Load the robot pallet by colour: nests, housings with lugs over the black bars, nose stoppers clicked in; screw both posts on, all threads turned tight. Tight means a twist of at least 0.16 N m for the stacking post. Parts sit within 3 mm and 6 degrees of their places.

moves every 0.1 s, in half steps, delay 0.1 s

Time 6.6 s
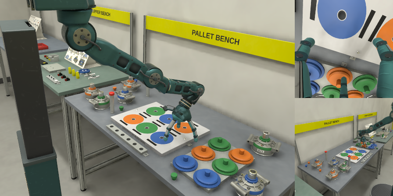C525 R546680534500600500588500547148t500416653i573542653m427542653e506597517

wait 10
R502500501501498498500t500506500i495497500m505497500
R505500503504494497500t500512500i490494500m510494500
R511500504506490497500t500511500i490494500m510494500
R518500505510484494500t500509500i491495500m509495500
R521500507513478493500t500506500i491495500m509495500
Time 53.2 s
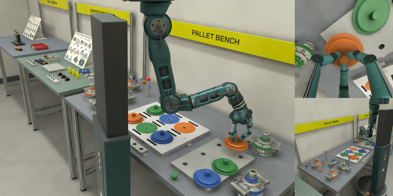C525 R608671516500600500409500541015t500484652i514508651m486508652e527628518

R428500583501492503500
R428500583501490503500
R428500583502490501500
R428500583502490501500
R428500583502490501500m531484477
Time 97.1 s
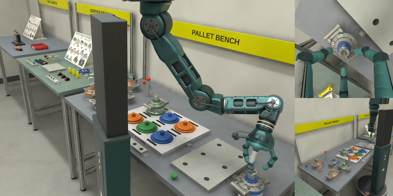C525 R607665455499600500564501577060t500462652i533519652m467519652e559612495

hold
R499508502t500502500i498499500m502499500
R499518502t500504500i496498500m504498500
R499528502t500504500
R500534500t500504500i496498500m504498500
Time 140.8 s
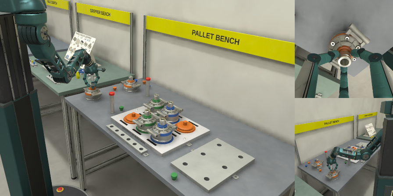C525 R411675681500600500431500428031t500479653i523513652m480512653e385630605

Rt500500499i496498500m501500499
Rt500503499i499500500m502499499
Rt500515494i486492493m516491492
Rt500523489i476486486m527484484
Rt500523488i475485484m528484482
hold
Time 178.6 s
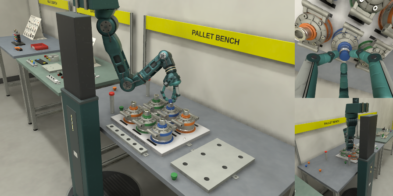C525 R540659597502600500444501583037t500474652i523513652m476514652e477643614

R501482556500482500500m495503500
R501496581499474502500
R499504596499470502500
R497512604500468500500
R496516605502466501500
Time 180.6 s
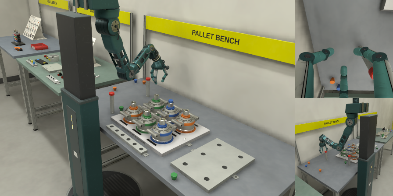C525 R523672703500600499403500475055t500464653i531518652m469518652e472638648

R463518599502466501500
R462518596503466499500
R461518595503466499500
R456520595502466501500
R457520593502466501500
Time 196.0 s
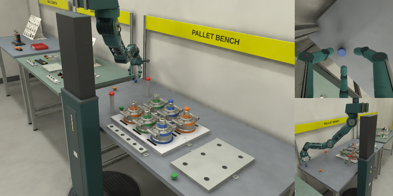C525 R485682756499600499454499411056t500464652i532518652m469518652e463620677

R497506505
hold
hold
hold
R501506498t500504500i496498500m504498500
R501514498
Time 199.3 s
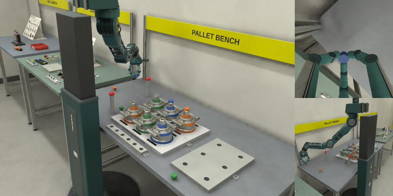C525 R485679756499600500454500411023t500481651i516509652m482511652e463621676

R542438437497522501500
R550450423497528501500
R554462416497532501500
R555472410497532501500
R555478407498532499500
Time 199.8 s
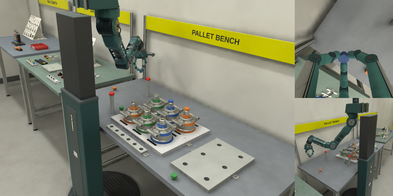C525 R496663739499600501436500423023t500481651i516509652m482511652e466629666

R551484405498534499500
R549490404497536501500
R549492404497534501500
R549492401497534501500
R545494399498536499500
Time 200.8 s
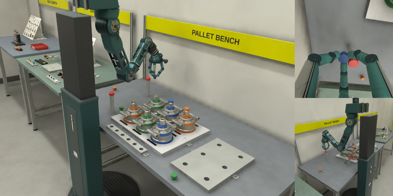C525 R522656683499600501402500480023t500481651i516509652m482510652e472641639

R529494395497536501500m512492494
R527494394497536501500m512492494
R523492394497534501500m512492494
R520492394498534499500m512491494
R519492393498536499500i489493495m512491494
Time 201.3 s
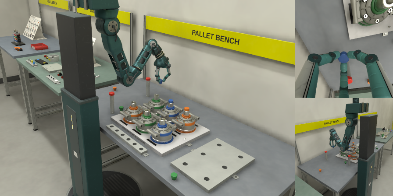C525 R529654654499600501401499513023t500481651i516509652m482510652e473643629

R517492392497536501500m512491494
R514492393497534501500m511491494
R512492392498534499500m511491494
R508492392498536499500m511491494
R505492393497536501500m511491494
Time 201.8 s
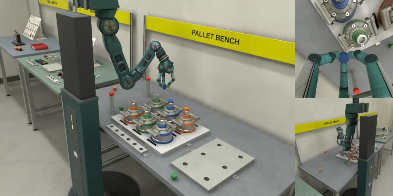C525 R533652625500600501411499545023t500481651i516509652m482510652e475644621

R503492392497534501500m511491494
R501492393498534499500m511491494
R498492393498534499500m511491494
R496492392497534501500i489493494m511491494
R494492391497534501500i489493494m511491494
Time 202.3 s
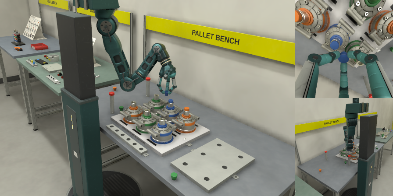C525 R532650596500600501430499571023t500481651i516509652m482510652e479642611

R492494392498534499500i489493494m511491494
R489496393498534499500i489493494m511491494
R486498394497532501500i489493494m511491494
R485502393497532501500i489493494m511491494
R483506396498532499500i489493494m511491494
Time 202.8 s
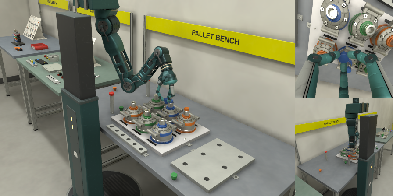C525 R529649566500600501455499589023t500481651i516509652m482510652e482640599

R482512410500528500500i489493494m511491494
R487518426499522502500i489493494m511491494
R490526448497516501500i489493494m511491494
R494530469498510499500i489493494m511491494
R496528486498504499500i489493494m511491494
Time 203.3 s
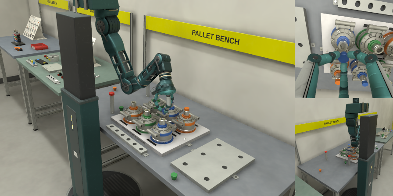C525 R526653547500600501475499597023t500481651i516509652m482510652e481638593

R499520497i489493494m511491494
Ri489493494m511491494
Ri489493494m511491494
Ri489493494m511491494
R500500500i489493494m511490494
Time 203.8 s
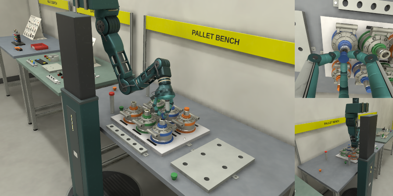C525 R525657545500600501476500597023t500481651i516509652m482510652e479639594

Rt500512494i486491492m514488491
R497500501t500521489i475485483m525483483
R493500501t500526485i469482477m530480477
R493502501i469481477m530480477
R495502502i470482477m530480477
R497502501i470482477m530480477
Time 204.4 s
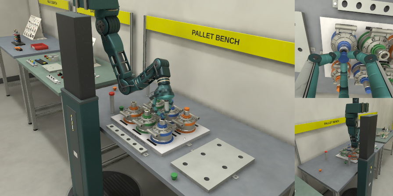C525 R524658545500600500476500597021t500482651i515509651m482510651e478640594

R498504499m530480477
R500506500m530479477
R499508502m530479477
R499510502m530479477
R500512500m530479477
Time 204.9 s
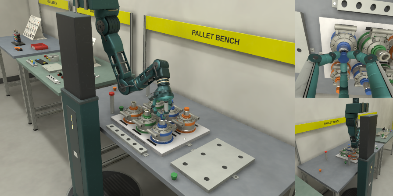C525 R524659545500600500476500597021t500482651i515509651m482510651e477640595

R500512500m530479477
R500512500m530479477
R500510500m530479477
R500510500m530479477
R500516500m530479477
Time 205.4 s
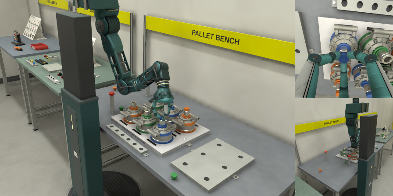C525 R524662545501600500476500597021t500482651i515509651m482510651e476641596

R500520500i470482478m530479477
R500524500i470482478m530479477
R500528500i469482476m531482478
R502532501
R502536501
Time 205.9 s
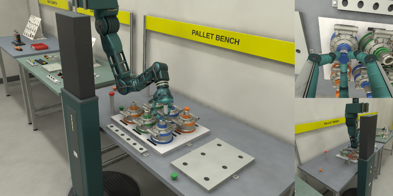C525 R524662545502600499476501597020t500482651i515509651m482510650e476641596

R504502497502500501500
R503502499
R504506497501500503500
hold
hold
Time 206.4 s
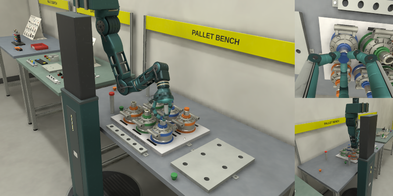C525 R524662545501600500477501597021t500482651i515509651m482510651e476641596

hold
R498502503t500518491i477487485m523487486
Rt500505498i493496497m507496497
Rt500499500i501500500m499500500
R499500502502500501500t500499500
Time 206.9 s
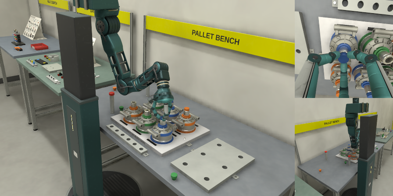C525 R524662545501600500477501597023t500480651i516509651m481511651e476641596

R499498502t500499500i501501500m499501500
R499494502t500499500i502501500m499501500
R503476506t500494500i507504500m495503500
R509458517500498500500t500486500i513507501m489506501
R519458536500492500500t500485500i512507501
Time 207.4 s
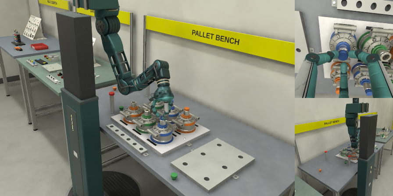C525 R524658546501600500476500597032t500475652i520512651m478513651e477640595

R529470558499488502500t500491501i509505501
R540480580499484502500
R547484593500480500500m498501500
R544490601503476499500
R542494601502476501500
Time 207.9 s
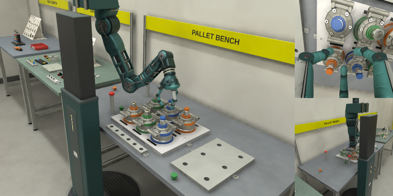C525 R534651566500600500462500593055t500464653i531518652m469518652e483639600

R539498602502474501500
R536500603503472499500
R533502605501470498500
R528502605500470500500
R524502608502468501500
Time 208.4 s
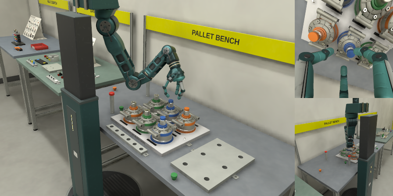C525 R544651594500600499440500580056t500464653i531518652m469518652e486639611

R521504610503466499500
R515504609503468499500
R507504610503468499500
R501504608503468499500
R494504609500468500500
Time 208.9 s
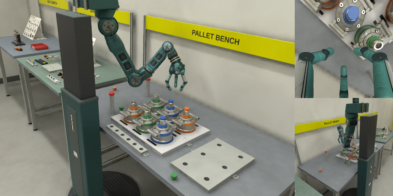C525 R548652624500600500418500558056t500464653i531518652m469518652e486639622

R486504607500468500500
R479506607503468499500
R469506604503468499500
R461504602502468501500
R453504600502468501500
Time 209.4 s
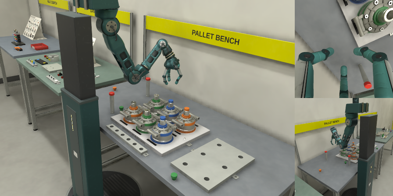C525 R541654656500600500404500528056t500464653i531518652m469518652e482639635

R444504595502468501500
R437504588502468501500
R432502584502468501500
R424504579502468501500
R418504573502468501500
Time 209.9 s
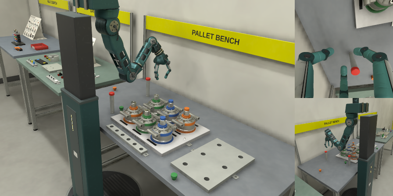C525 R523655680499600500400499497056t500464653i531518652m469518652e473640642

R414504567502468501500
R412502563502468501500
R408502558502468501500
R405504555502468501500
R403506551502472501500
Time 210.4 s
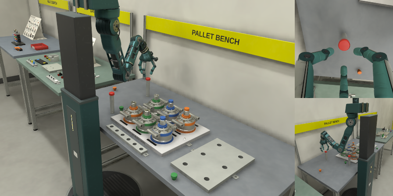C525 R501655695500600500404500470056t500464653i531518652m469518652e465641645

R400506547502478501500
R399510542499486502500
R399516537
R400522536501504503500
R399528533502510501500
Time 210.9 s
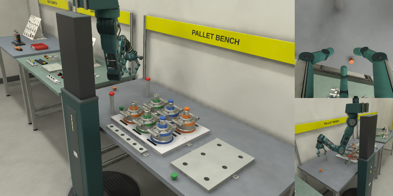C525 R474659707500600500410500457056t500464653i531518652m469518652e454641647

R401538529502516501500
R408548524501520503500
R425558520499520502500
R441562515500518500500
R463558509502512501500
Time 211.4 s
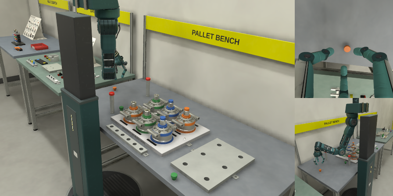C525 R449673714500600500403500474056t500464653i531518652m469518652e444640649

R481550505501506503500
R493536501
R497524501502502501500
R498512499
R500502500500500500500
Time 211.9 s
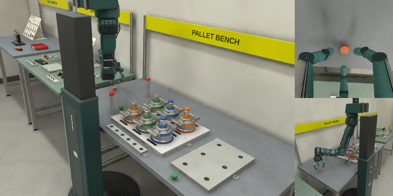C525 R446682715499600501403499478056t500464653i531518652m469518652e443641648

hold
R500500500
Rt500503500i498499500m502499500
R502508497t500505500i496498500m504498500
R503516495t500505500
R503524495t500505500i496498500m504498500
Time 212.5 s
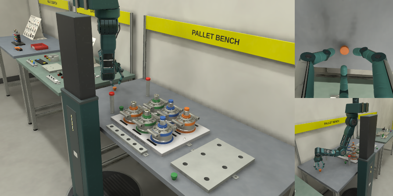C525 R446684714499600501403499477049t500468653i528516652m471517652e443641647

R502528497t500505500i496498500m504498500
R501528498t500505500i496498500m504498500
R500524500t500505500i496498500m504498500
R500516500t500505500i496498500m504498500
R500510500t500505500i496498500m504498500
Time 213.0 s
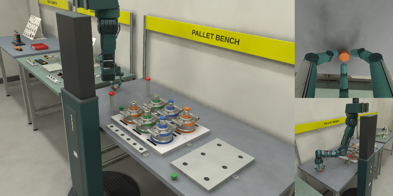C525 R446690714499600500403499477036t500475653i523513652m477514652e444642646

Rt500505500i496498500m504498500
Rt500505500i496497500m504498500
Rt500505500i496497500m504498500
R500500500t500505500i496497500m504498500
Rt500501499i499499499m501500499
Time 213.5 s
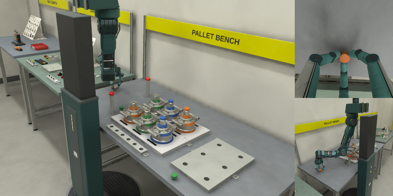C525 R446691714499600501403499477025t500482653i519511653m481511653e444642646

Rt500505497i493496496m506497497
Rt500509495i488493493m511494494
Rt500511495i486492493m514492493
hold
hold
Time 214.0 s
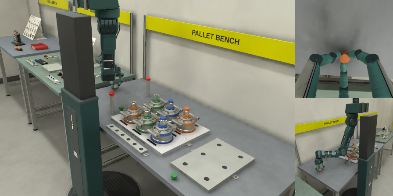C525 R446691714499600501403499477022t500483652i518510652m482510652e444642646

R500490500
R500478500
R500458500
R503444499
R517438498
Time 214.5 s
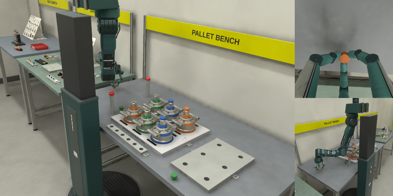C525 R446682714499600501403499477022t500483652i518510652m482510652e443641647

R534438496
R561444493500498500500
R586450493498496499500
R602462491498496499500
R606470491500496500500
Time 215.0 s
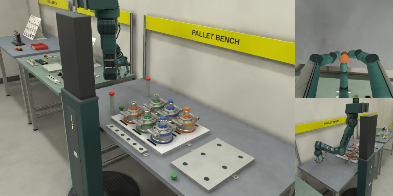C525 R462669713499600501403499476022t500483652i518510652m482510652e447641649

R607478489501494498500
R609482490499494497500
R610484488499496497500
R609486490501496498500
R602490491501496498500
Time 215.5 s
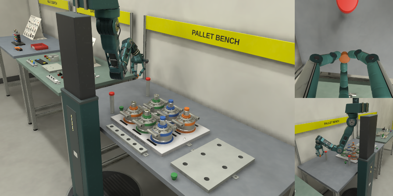C525 R494663709499600500404499471022t500483652i518510652m482510652e461639650

R590492491
R573496493498498499500
R558500494
R537504495501498498500
R520508497
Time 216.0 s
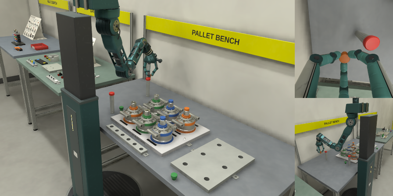C525 R513663707499600500405499468022t500483652i518510652m482510652e469637651

hold
hold
R500500500
hold
R500498500
R500488500e500488500
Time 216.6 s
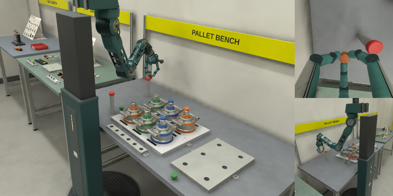C525 R514663707500600500405500468022t500483652i518510652m482510652e469637651

R500472500e500472500
R500458500e500460500
R500454500e502456501
R500456500e500456500
R500468500e499462497
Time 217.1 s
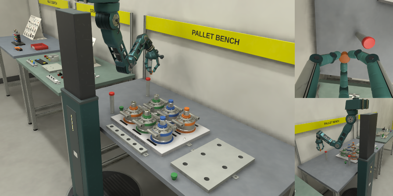C525 R514654707500600500405500468022t500483652i518510652m482510652e469630651

R500484500
hold
hold
hold
hold
hold
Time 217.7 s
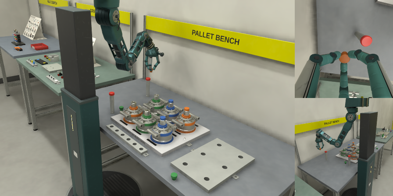C525 R514651707500600500405500468022t500483652i518510652m482510652e469625651

B498500506
B493500517
R498500499 B487500531
R494498499 B482499543
B478499553
